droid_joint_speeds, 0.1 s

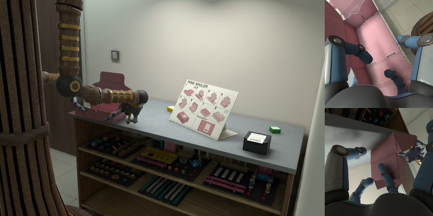R joints -6 -15 21 93 65 -69 -108, 525 -178 913, 48 70 -52, 1 59 81, 50, tips 0 -60 179, 140 0 160, 0 10 179, -35 0 132. L joints 1 4 15 73 49 -92 -8, 543 133 867, 3 -78 -62, -98 -15 14, 153, tips 0 76 175, 34 0 132, 2 -96 180, -34 1 132. Torso joints 642. Base. Camera -820 -1173 1447, 84 46 -29, 49 -87 4

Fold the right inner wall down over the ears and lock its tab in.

[-0.08, -0.10, -0.26, 0.26, -0.22, 0.24, 0.36, 0.74, 0.000, 0.000, 0.000, 0.000, 0.000, 0.000, 0.000, 0.000, 0.000, 0.000, 0.000, 0.000, 0.01, 0.02, 0.01, -0.05, 0.02, -0.01, -0.06, 0.30, 0.000, -0.017, 0.013, 0.000, 0.000, 0.000, 0.000, 0.000, 0.000, 0.000, 0.000, 0.000, 0.000, 0.000, 0.000, 0.00]
